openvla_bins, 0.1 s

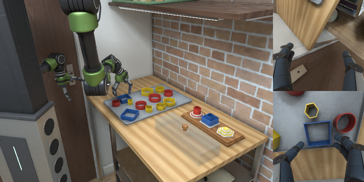R -89 14 1451, 4 90 42, -87 25 -44, 80, tips 0 -48 145, 12 50 147, -12 49 147. L -391 -10 1422, 42 51 75, -39 85 -35, 126, tips 0 75 145, 12 -74 147, -12 -74 147. Base. Camera 682, -4 -90 -43

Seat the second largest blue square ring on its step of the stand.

128 130 129 128 128 128 144 128 130 128 128 126 128 128 127 128 128 128 128 128 128 128 255 128 128 128 128 128 128 128 128 128 128 128 128
